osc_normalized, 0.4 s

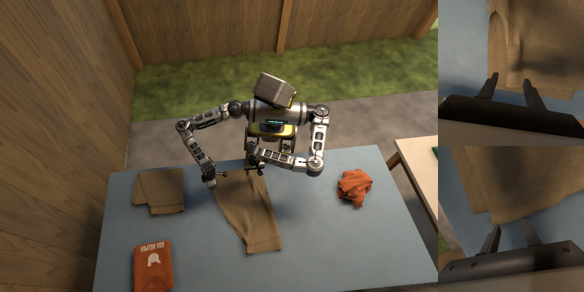R 395 -324 62, 0 0 -100, 94 35 0, 45. L 303 -96 76, 7 1 -100, 22 -98 0, 53. Base. Camera 943 -115 1426, -50 -13 -85, -14 99 -6

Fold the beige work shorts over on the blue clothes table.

[-0.075, 0.010, -0.116, 0.000, 0.000, 0.000, 0.18, -0.072, -0.070, -0.160, -0.020, 0.099, 0.238, 0.05, 0.000, 0.000, 0.000]
